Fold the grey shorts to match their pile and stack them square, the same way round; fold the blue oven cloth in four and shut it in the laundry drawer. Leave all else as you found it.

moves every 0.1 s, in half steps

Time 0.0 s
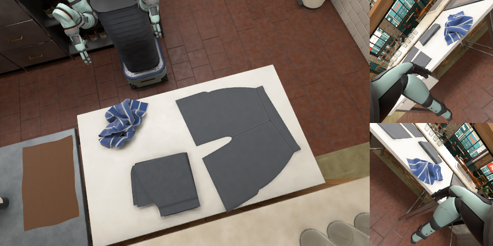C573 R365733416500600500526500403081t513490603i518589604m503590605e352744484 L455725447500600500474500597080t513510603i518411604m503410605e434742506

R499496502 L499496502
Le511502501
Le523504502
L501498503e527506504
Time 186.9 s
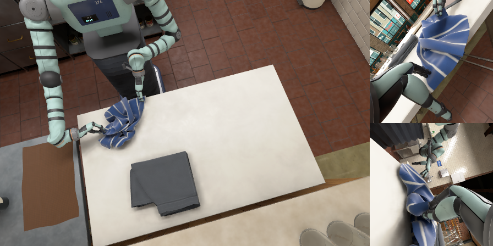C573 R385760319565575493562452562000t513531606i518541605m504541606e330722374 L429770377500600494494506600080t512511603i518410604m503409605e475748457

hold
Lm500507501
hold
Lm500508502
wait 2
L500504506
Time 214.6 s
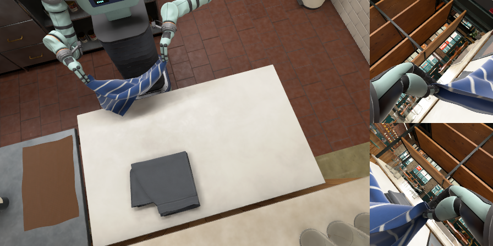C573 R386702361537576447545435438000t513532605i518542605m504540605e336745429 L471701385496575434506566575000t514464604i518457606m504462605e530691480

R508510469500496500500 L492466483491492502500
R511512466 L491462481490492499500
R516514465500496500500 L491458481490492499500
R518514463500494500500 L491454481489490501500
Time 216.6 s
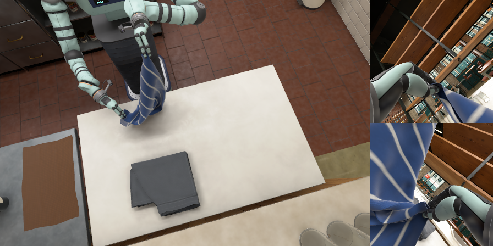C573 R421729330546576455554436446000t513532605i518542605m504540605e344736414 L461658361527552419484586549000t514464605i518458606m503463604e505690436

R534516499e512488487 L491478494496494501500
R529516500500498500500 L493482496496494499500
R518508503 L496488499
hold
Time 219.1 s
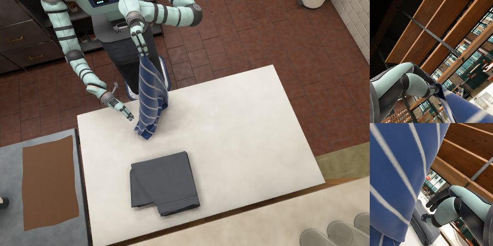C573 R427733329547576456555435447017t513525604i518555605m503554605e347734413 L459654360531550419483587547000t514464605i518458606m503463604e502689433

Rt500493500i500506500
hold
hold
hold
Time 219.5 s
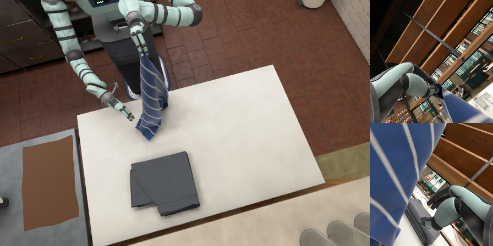C573 R427733329547576456555435447030t512518604i518560605m503561606e347734413 L459654360531550419483587547000t514464605i518458606m503463604e502689433

R493490504
R479476509
R472470513t500495500i500505500m500505500
R471472515t500492500i500508500m500507500
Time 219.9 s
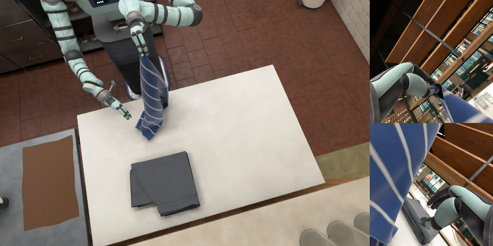C573 R425730330547576456555435447030t512518604i518561605m503561606e344735413 L460655360531550419483587547000t514464605i518458606m503463604e502689433

R471480515t500495500i500505500m500504500
R475488516502500499500t500496500i500504500m500504500
R477494517503502497500t500497500i500503500m500503500
R476496518504504493500
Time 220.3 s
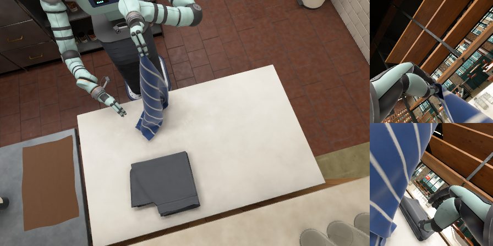C573 R418727334548576456554435446044t512511604i518568605m503568606e340737416 L459654360531550419483587547000t514464605i518458606m503463604e502689433

R476496518505506491500m500502500
R476496520508508488500
R474496520510508486500t500499500i500501500
R476498520511510482500
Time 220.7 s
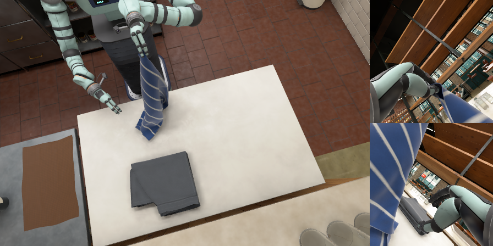C573 R413727338552574458545434440047t512509604i518570605m503570606e338741421 L459654360531550419483587547000t514464605i518458606m503463604e502689433

R478498521512512478500m500501500
R478498521515512477500e496518530
R478498521516514478500e488514528
R479498523517514476500e492514531
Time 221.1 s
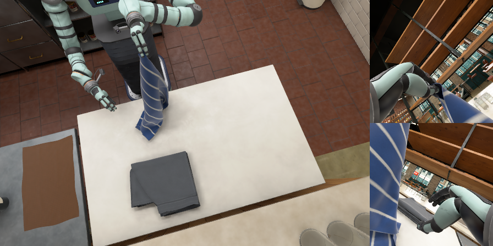C573 R408727342560569460527435429049t512509604i518570605m503570606e337745429 L459654360531550419483587547000t514464605i518458606m503463604e502689433

R487498519512512478500e474504514
R494498509e439484479
Re421464454
R499496502e419450447
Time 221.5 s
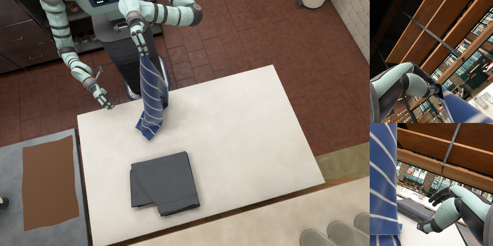C573 R407727344564566460517437424049t512509604i518570605m503570606e326743427 L459654360531550419483587547000t514464605i518458606m503463604e502689433

R499496502e427442447
Re437438450
Re447434450
Re455430453
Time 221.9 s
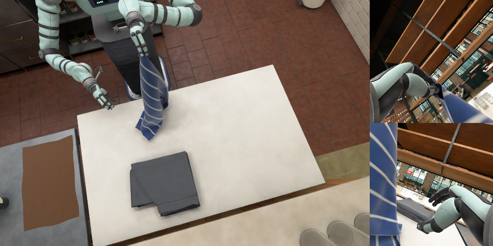C573 R407727344564565460517437424049t512509604i518570605m503570606e312730416 L459654360531550419483587547000t514464605i518458606m503463604e502689433

Re463426453
Re471424455
R495498509506504493500t500499500e480454476
R489498518513510483500e490502508
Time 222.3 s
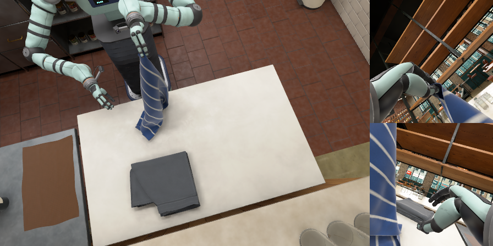C573 R406727345565565460515438423049t512509604i518570605m503570606e306717409 L459655360531550419483587547000t514464605i518458606m503463604e502689433

R487496525515512477500e497532528
R490498528515512475500e501540534
R492500529515512477500
R493500527514512479500
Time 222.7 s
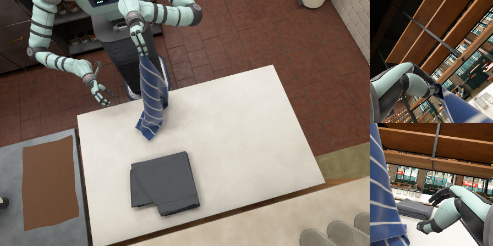C573 R404727350572557461497446416049t512508604i518570605m503570606e305724415 L459654360531550419483587547000t514464605i518458606m503463604e502689433

R495500528512512478500
R497502528512512480500
R498504529512512480500
R500504529512512480500
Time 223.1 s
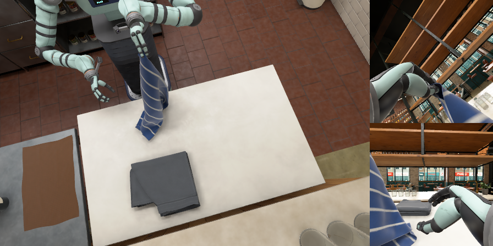C573 R403728356577549459482456412049t512508604i518570605m503570606e307733424 L459654360531550419483587547000t514464605i518458606m503463604e502689433

R500504529512512480500e519536536
R500506529512512480500e520532534
R503508528512512480500e523532537
R505506526511510482500e527532538
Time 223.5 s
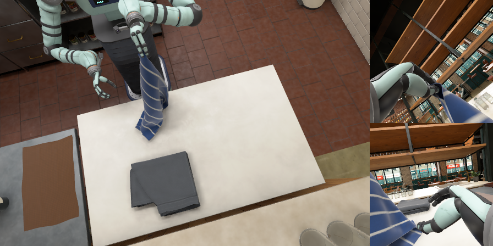C573 R403729361580541456468468411049t512508604i518570605m503570606e312741432 L459654360531550419483587547000t514464605i518457606m503463604e502689433

R507506527511510482500e529530539
R507508527511510482500
R507506527510508484500
R508506525510508486500
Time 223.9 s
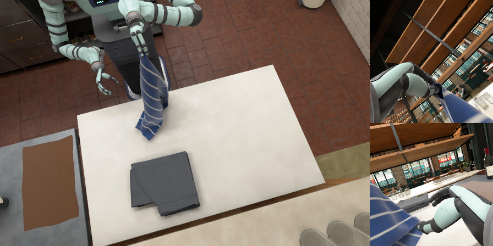C573 R405731367582535454458481411049t512508604i518570605m503570606e318747441 L459654360531550419483587547000t514464605i518457606m503463604e502689433

R508508523508508486500
R508508523508508486500
R509506521508508486500
R509506521508508488500
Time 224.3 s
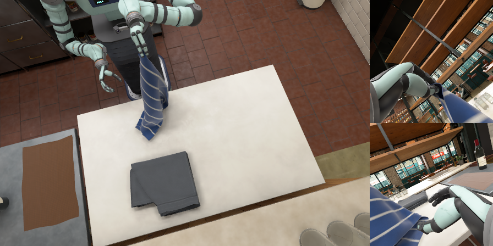C573 R406733371582529451452490413049t512508604i518570605m503570606e324751449 L459654360531550419483587547000t514464605i518457606m503463604e502689433

R509506519507506489500
R510504517507506489500
R507502514506504493500
R502500507503502497500
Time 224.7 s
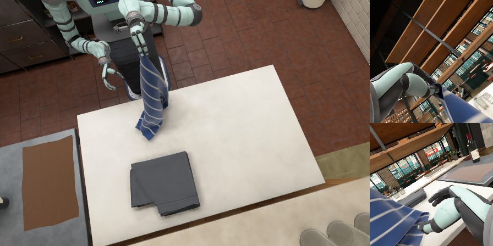C573 R409734375582525449447500415049t512508604i518570605m503570606e329753455 L459654360531550419483587547000t514464605i518457606m503463604e502689433

hold
hold
hold
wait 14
L497496503
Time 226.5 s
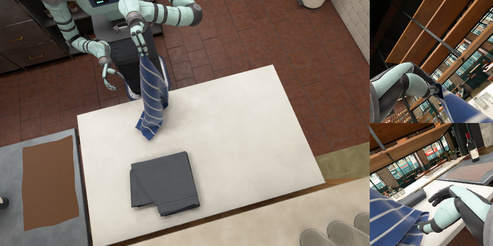C573 R409734375582525449447500415049t512508604i518570605m503570606e329753455 L459654360531550419483587547000t514464605i518457606m503463604e502689433

R490498506498502499500i500501500e490498499 L489496503500498500500
R483498508498504499500m500501500 L480498505
R477498508499504498500 L472498503502498501500e478500484
R473498509497504497500t501499500 L468498502502496501500e472500480
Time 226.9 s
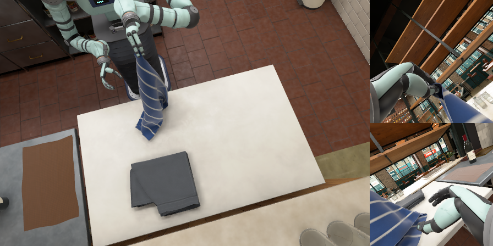C573 R405734376581524446445500417050t512508604i518571605m503571606e327753457 L455655360532551420482586547000t514464605i518457606m503463604e498689430

R471498509497506497500 L466498503502496501500e465504478
R468500510497508495500i500501500 L464498505502496501500e460506479
R468500510497508495500t500499500 L462498504504496501500e456506478
R468500512497508497500m500501500 L459498506503496503500e454506477
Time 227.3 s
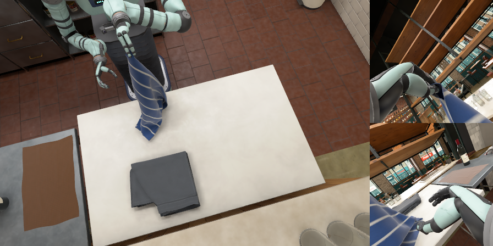C573 R398735377578520441440500420051t513507604i518572605m503571606e323752463 L447655360534553422479585549000t514464604i518457606m503463604e490690426

R466500511497508497500 L459500506501494502500e452506479
R464498511497508495500t500499500i500501500 L458498503502494501500
R462500510497508497500e493496542 L458498503502496501500
R463500513497508497500t500499500m500501500e501498550 L457500505502496501500
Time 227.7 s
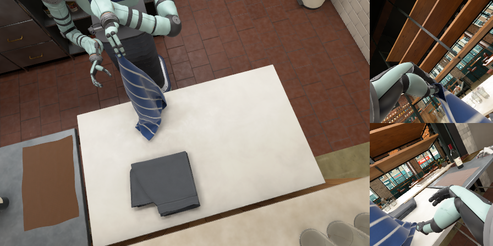C573 R390735379575517436436500424053t513507604i518572605m503572605e320751470 L438656361536554424477584549000t514464604i518457606m503463604e479691421

R465498513495508497500e500496546 L459498506504496501500
R468500512495508497500t500499500i500501500e503496542 L461498506503496503500
R468500510497508495500e504494538 L462498504501496502500
R470500511497508495500m500501500e506494539 L464498503502496501500
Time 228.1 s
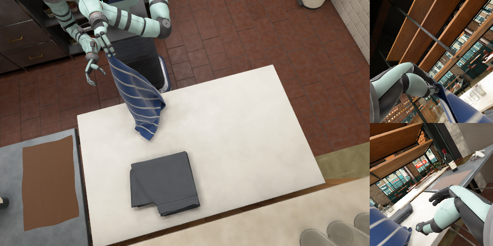C573 R382736381572513432431500427054t513506604i518573605m503573605e320750480 L429656361538557427474582550000t514464604i518457606m503463604e468692419

R473498509497506497500e506494533 L468498504502496501500
R475498510499506498500e500494525 L472500505502496501500
R477498508499506498500 L474498505
R483498508496504499500 L478498504500498500500
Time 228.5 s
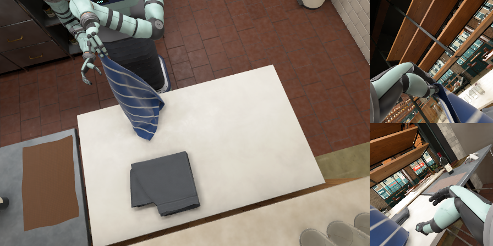C573 R377736383569511429428500430055t513506604i518573605m503573605e320749486 L423656361539558428473582551000t514464604i518457606m503463604e460692418

R493498504498502499500
R498498501
L501496502499500502500
hold
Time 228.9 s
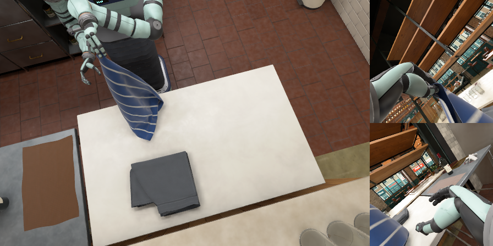C573 R376736383569510428428500431055t513506604i518573605m503573605e319748487 L422656361540558429472582551000t514464604i518457606m503463604e458692418

hold
hold
hold
R503498503 L503496505
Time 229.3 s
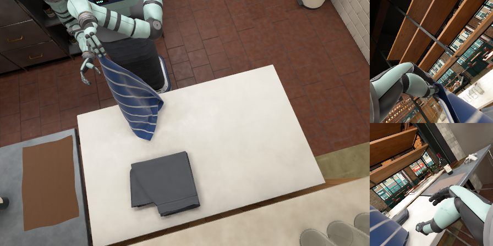C573 R376736383569510428428500431055t513506604i518573605m503573605e320748488 L421656361540558429472582550000t514464604i518457606m503463604e458692418

hold
R503496503
hold
hold
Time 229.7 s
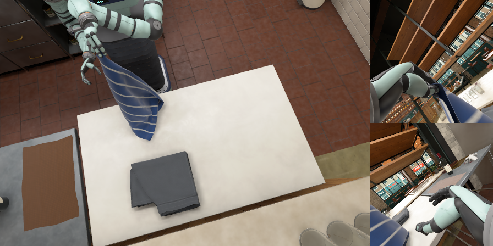C573 R376736383569510428428500431055t513506604i518573605m503573605e320749488 L422656362540558429472582551000t514464604i518457606m503463604e458692418

hold
hold
hold
hold
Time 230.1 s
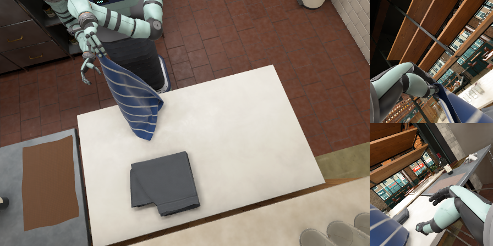C573 R376736383569510428428500431055t513506604i518573605m503573605e320749488 L422656362540558429472582550000t514464604i518457606m503463604e458692418

hold
hold
hold
hold
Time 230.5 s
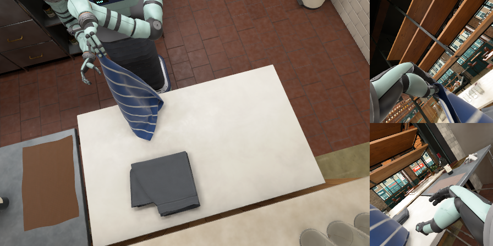C573 R376736383569510428428500431055t513506604i518573605m503573605e320749488 L422656362540558429472582550000t514464604i518457606m503463604e458692418

hold
hold
hold
hold
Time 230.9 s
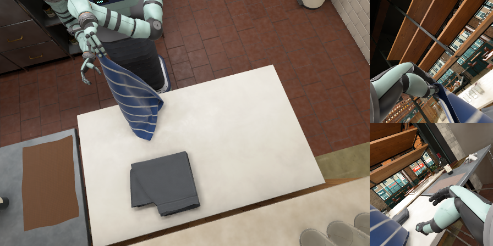C573 R376736383569510428428500431055t513506604i518573605m503573605e320749488 L422656362540558429472582551000t514464604i518457606m503463604e458692418

hold
hold
hold
hold
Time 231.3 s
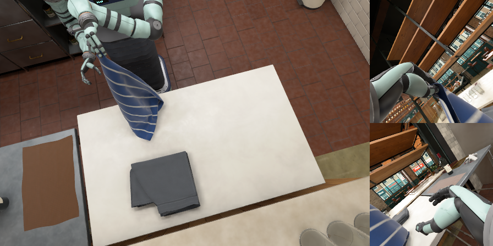C573 R376736383569510428428500431055t513506604i518573605m503573605e320749488 L422656362540558429472582550000t514464604i518457606m503463604e458692418

hold
hold
hold
hold
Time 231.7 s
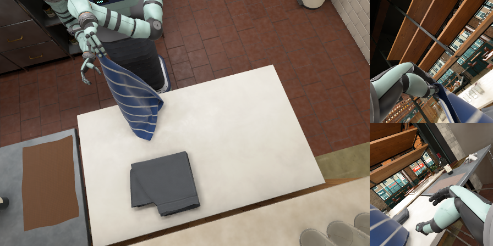C573 R376736383569510428428500431055t513506604i518573605m503573605e320749488 L422656362540558429472582551000t514464604i518457606m503463604e458692418

hold
hold
hold
hold
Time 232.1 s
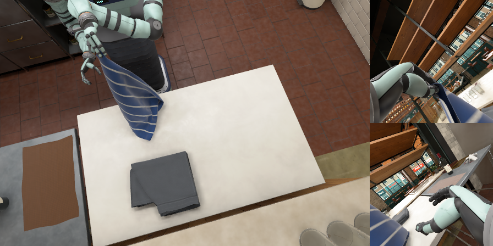C573 R376736383569510428428500431055t513506604i518573605m503573605e320749488 L422656362540558429472582550000t514464604i518457606m503463604e458692418

hold
hold
hold
hold
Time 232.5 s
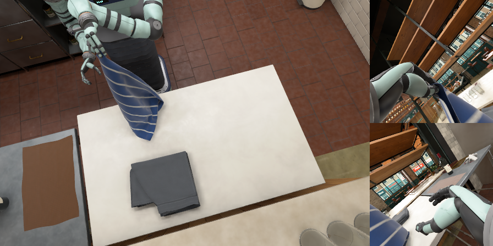C573 R376736383569510428428500431055t513506604i518573605m503573605e320749488 L422656362540558429472582550000t514464604i518457606m503463604e458692418

hold
hold
hold
L501506511
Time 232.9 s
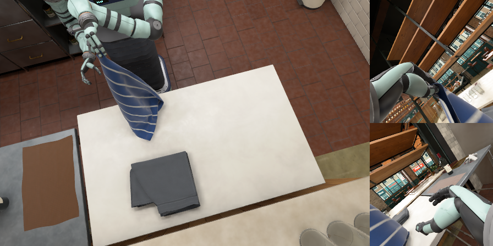C573 R376736383569510428428500431055t513506604i518573605m503573605e320749488 L422656362540558429472582550000t514464604i518457606m503463604e458692418

L499516518502502501500
L499522520502504501500
L499524520500506500500
L499528520500506500500
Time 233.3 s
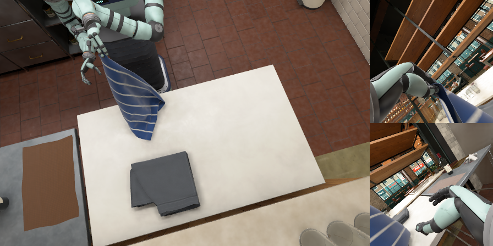C573 R376736383569510428428500431055t513506604i518573605m503573605e320749488 L421662366537558428474581552000t514464604i518457606m503463604e459697419

L499532520500506500500e516524509
L499536518500506500500
L498538514500508500500
L499540510500510500500
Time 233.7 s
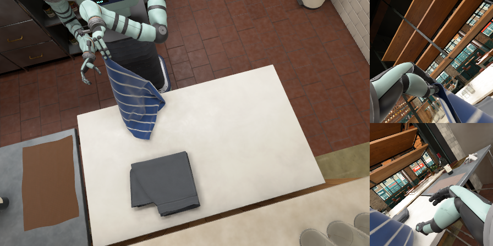C573 R376736383569510428428500431055t513506604i518573605m503573605e320749487 L420671369533558425477582553000t514464604i518457606m503463604e463703422

L500542506502510501500
L501544504502510501500
L501546504500512500500e540510513
L501546504500512500500e542506511
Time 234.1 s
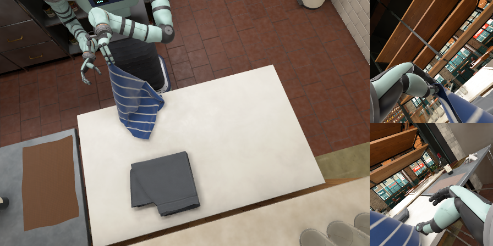C573 R376736383569510428428500431055t513506604i518573605m503573605e320748487 L420681369526558423482582555000t514464604i518457606m503463604e470707424

L501544502502512501500
L500542500501512502500
L498538499499512502500
L499536496500510500500
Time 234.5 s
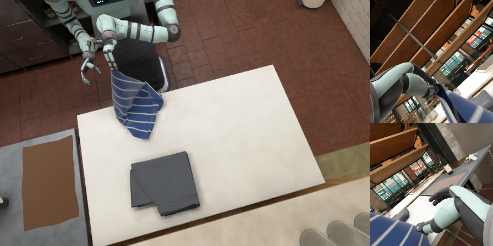C573 R376736383569510428428500431055t513506604i518573605m503573605e320749487 L419690369520558421486581557000t514464604i518457606m503463604e477709427

L501534490500508500500e528492505
L501532488500508500500e524488502
L502526486500508500500e520490503
L502522486502506501500e516492502
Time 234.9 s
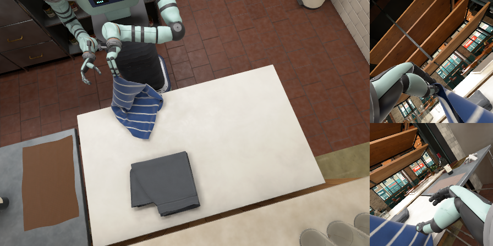C573 R376736383569510428428500431055t513506604i518573605m503573605e320749487 L419699365515558420490581557000t514464604i518458606m503463604e482707428

L501518490502504501500e512492501
L501510496500504500500
hold
hold
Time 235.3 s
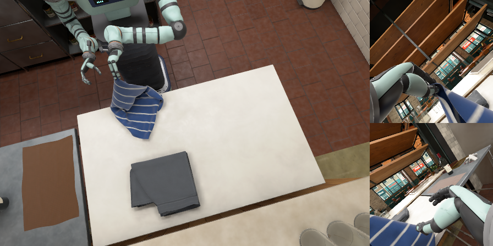C573 R376736383569510428428500431055t513506604i518573605m503573605e320748488 L419701364513558420491581558000t514464604i518458606m503463604e484706428

L499496502
hold
hold
hold
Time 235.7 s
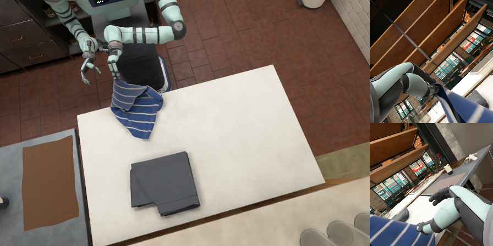C573 R376736383569510428428500431055t513506604i518573605m503573605e320749488 L419701364513559420491581558000t514464604i518458606m503463604e484706428

hold
hold
hold
hold
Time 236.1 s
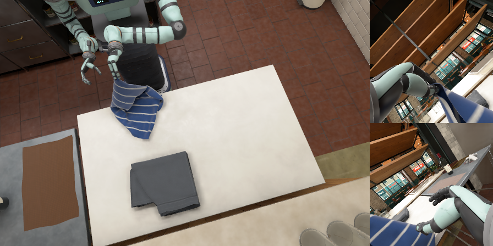C573 R376736383569510428428500431055t513506604i518573605m503573605e320749488 L419701364513559420491581558000t514464604i518458606m503463604e484706428

hold
hold
hold
hold
hold
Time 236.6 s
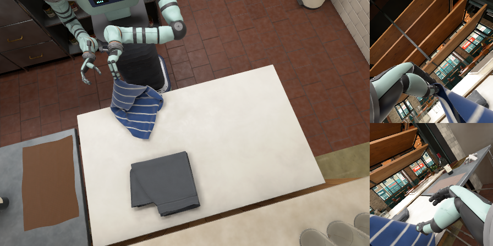C573 R376736383569510428428500431055t513506604i518573605m503573605e320749488 L419701364513559420491581558000t514464604i518458606m503463604e484706428

hold
hold
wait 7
R503504503496498507500t500499500e509500506 L503502497
R505512503494496515500e511500511 L505508489500502500500
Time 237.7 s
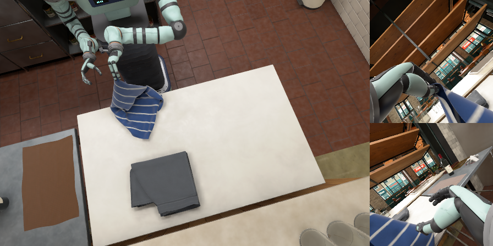C573 R377737383569512429429496430055t513506604i518573605m503573605e321748488 L419702363513559420491581558000t514464604i518458606m503463604e484706428

R507516504493496519500 L506512485500504500500
R510518503490494520500t500499500i500501500m500501500 L507512483500506500500
R510518503490494522500 L507512481500506500500
R512520503489494524500i500501500 L508516479502506501500
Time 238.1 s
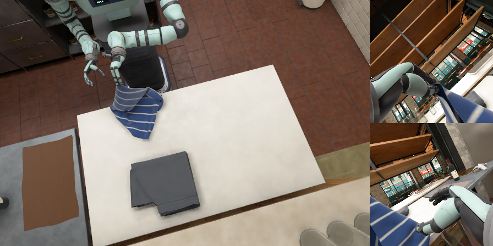C573 R379742383570518430433480428056t513505604i518574605m503574605e320748489 L421705358510559420493581559000t514464604i518458606m503463604e486704428

R514522504487494525500 L508516477502508501500
R514524504485494525500t500499500i500501500 L509518475500508500500
R516526502484494527500e488500484 L509520473502508501500e511480499
R518526503484494529500m500501500 L510522472502508501500e511478497
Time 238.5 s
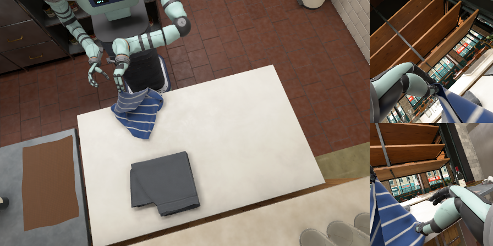C573 R382748384568524431443459429057t513504604i518575606m503574605e319748487 L423710352505560420496580560000t513464604i518458606m503463604e489700428

R518526503484494529500 L510522470502508501500
R520528503482494528500t500499500i500501500 L511524468502508501500
R520528501480494530500 L513524466502510501500
R522530502480496530500t500499500m500501500 L513526466504510499500
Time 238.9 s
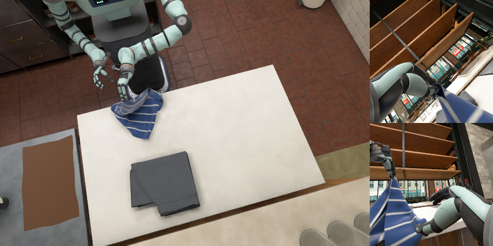C573 R386755384565529430458437435059t513504604i518575606m503575605e316749481 L425716344500561421500579561000t513464604i518458606m503463604e490698428

R524530502480496528500 L513526466504510499500e501484496
R525528500480496528500t500499500i500501500 L511526466502510501500e497486495
R525528499480498528500 L511524466502510501500
R525528499478498527500t500499500m500501500 L513526466504510501500
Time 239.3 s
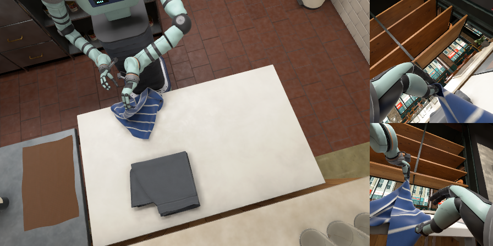C573 R392762383559531426474420446060t513503604i518576606m503576605e316750473 L427723336494563423505578563000t513464604i518458606m503463604e490695427

R528526497479498525500 L516526465504510499500
R529526493479498523500t500499500i500501500 L516524465504510499500
R529526493479496523500 L513524466504508499500
R529524493479496523500t500499500 L513524468504508499500e482496491
